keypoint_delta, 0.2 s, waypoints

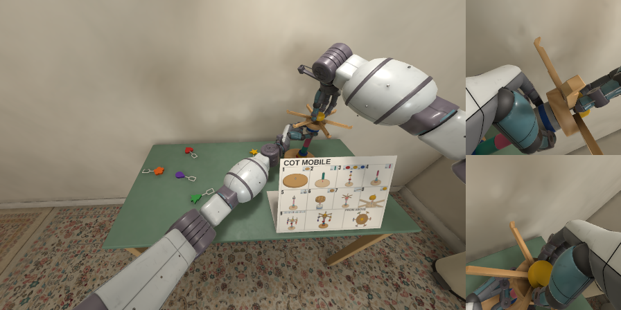R 389 349 634, -1 100 0, 82 1 58, 49, tips 19 22 153, 33 92 154, 8 92 154. L 378 430 632, 99 -14 5, 5 0 -100, 30, tips 22 -24 153, 22 -93 155, 9 -56 78. Base. Head -2 43. Camera 644, 0 69 73, 100 0 0

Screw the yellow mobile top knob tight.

R500499500524501475479500526t502498500i500503500m501503500 L500499498500501515502501485t500493499i501511499m500500500 B500500500
